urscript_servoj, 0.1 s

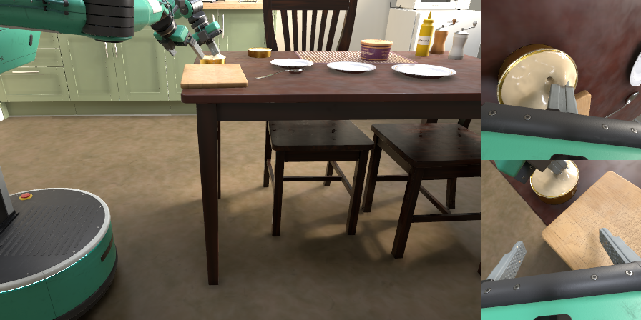R joints 84 3 -91 93 56 -52 42, 573 244 812, 38 60 -71, 84 -54 -1, 110. L joints 63 60 -61 99 66 -69 112, 682 370 776, 48 -12 -87, 84 -21 49, 0. Torso joints 453. Camera 712 -1059 1021, 3 90 -43, 100 -4 0
servoj([1.4683, 0.0553, -1.5903, 1.6156, 0.9730, -0.9045, 0.7362]) # right
rq_move(0) # right
servoj([1.0946, 1.0469, -1.0725, 1.7301, 1.1529, -1.1999, 1.9621]) # left
rq_move(255) # left
set_torso([0.453])

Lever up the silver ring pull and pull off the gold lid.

servoj([1.0922, 1.0515, -1.0718, 1.7359, 1.1532, -1.1992, 1.9640]) # left
rq_move(246) # left
